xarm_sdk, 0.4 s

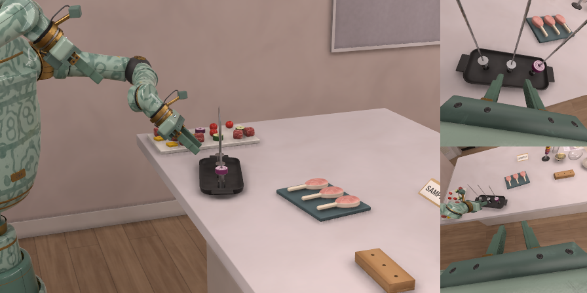R 525 -125 391, 48 52 -70, 74 -67 0, 34. L 577 276 101, 67 26 -70, 36 -93 0, 43. Base. Camera 1446 -1416 734, -40 86 -32, 91 42 -1
right.set_servo_cartesian([525.0, -124.8, 390.7, 179.6, -45.2, 47.8])
right.set_gripper_position(263)
left.set_servo_cartesian([577.3, 276.2, 101.4, 179.9, -45.5, 21.3])
left.set_gripper_position(332)
base.move(0.0, 0.0, 0.0)

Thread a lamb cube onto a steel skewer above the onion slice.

right.set_servo_cartesian([524.7, -125.1, 391.0, 179.6, -45.2, 47.8])
left.set_servo_cartesian([512.3, 359.4, 94.1, 179.9, -45.4, 14.3])
base.move(0.0, -0.1, 0.0)
